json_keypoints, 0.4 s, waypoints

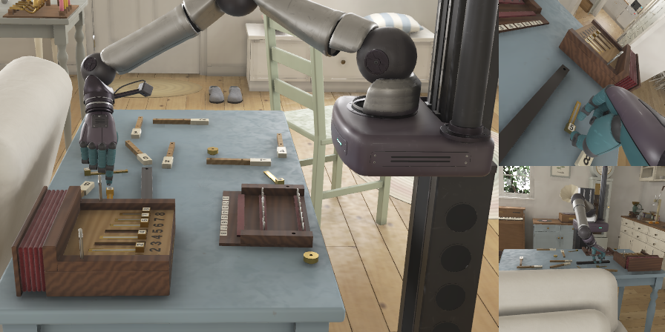R 621 -79 822, 0 4 -100, -12 99 4, 10, tips 15 29 124, 16 65 125, 6 43 74, -10 41 66, -22 39 60. Base. Camera 397 1419 1431, -5 -93 -36, -100 4 2
{"arm": {"points": [621.2, -83.4, 942.3, 622.9, -93.9, 821.9, 619.2, -64.1, 823.0], "thumb": [15.3, 28.9, 123.8], "index": [15.6, 64.7, 125.1], "middle": [6.5, 43.3, 74.2], "ring": [-10.0, 40.6, 65.9], "little": [-21.6, 38.7, 59.7]}, "base": [0.0, 0.0, 0.000]}

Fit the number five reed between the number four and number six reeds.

{"arm": {"points": [621.3, -81.1, 921.3, 621.9, -92.3, 800.9, 618.5, -62.3, 801.8], "thumb": [15.4, 28.7, 123.8], "index": [15.5, 64.6, 125.0], "middle": [6.5, 43.4, 74.4], "ring": [-10.0, 40.7, 65.7], "little": [-21.2, 39.1, 59.3]}}
